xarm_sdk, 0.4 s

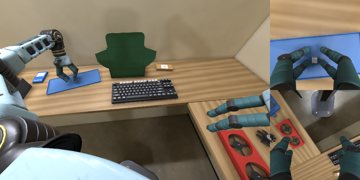R 284 -150 1255, 0 0 -100, 0 100 0, 112, tips 19 -66 131, 19 66 131, -19 66 131, -19 -66 131. L 376 578 1041, -24 -20 -95, -63 77 0, 22, tips 19 19 131, 19 -19 131, -19 -20 131, -19 20 131. Base. Camera 123 34 1476, 58 27 -77, 42 -91 0
right.set_servo_cartesian([283.9, -150.4, 1255.3, -179.9, -0.1, -180.0])
right.set_gripper_position(850)
right.move_thumb(18.6, -65.9, 131.1)
right.move_index(18.6, 65.8, 131.2)
right.move_middle(-18.6, 65.7, 131.2)
right.move_ring(-18.6, -65.7, 131.2)
left.set_servo_cartesian([375.7, 577.9, 1040.9, 180.0, -18.3, -140.7])
left.set_gripper_position(169)
left.move_thumb(18.6, 19.2, 131.2)
left.move_index(18.6, -19.2, 130.9)
left.move_middle(-18.6, -19.7, 130.8)
left.move_ring(-18.6, 19.6, 131.4)
base.move(0.0, 0.0, 0.0)

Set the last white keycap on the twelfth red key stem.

right.set_servo_cartesian([283.9, -150.3, 1255.3, -180.0, -0.1, -180.0])
right.move_thumb(18.6, -65.8, 131.2)
right.move_index(18.6, 65.7, 131.2)
left.set_servo_cartesian([376.2, 577.2, 1032.0, 179.9, -18.2, -141.3])
left.set_gripper_position(151)
left.move_thumb(18.6, 16.7, 130.7)
left.move_index(18.6, -16.7, 130.4)
left.move_middle(-18.6, -17.0, 130.3)
left.move_ring(-18.6, 16.1, 130.4)
base.move(0.1, 0.1, 0.0)
